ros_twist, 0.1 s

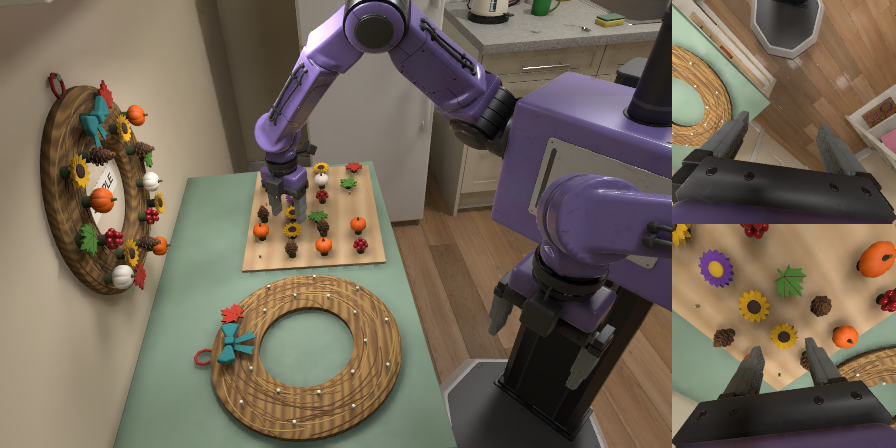R 319 -559 86, 1 0 -100, -32 95 0, 58. L 382 54 253, 0 0 -100, 0 100 0, 94. Base. Camera 769 146 738, -49 -59 -64, -74 67 -5

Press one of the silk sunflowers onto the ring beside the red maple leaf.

right_twist: {linear: {x: 0.000, y: 0.000, z: 0.000}, angular: {x: 0.00, y: 0.00, z: 0.00}}
right_gripper: {position: 0.058}
left_twist: {linear: {x: 0.000, y: 0.000, z: 0.000}, angular: {x: 0.00, y: 0.00, z: 0.00}}
left_gripper: {position: 0.094}
cmd_vel: {linear: {x: 0.000, y: 0.000}, angular: {z: 0.00}}
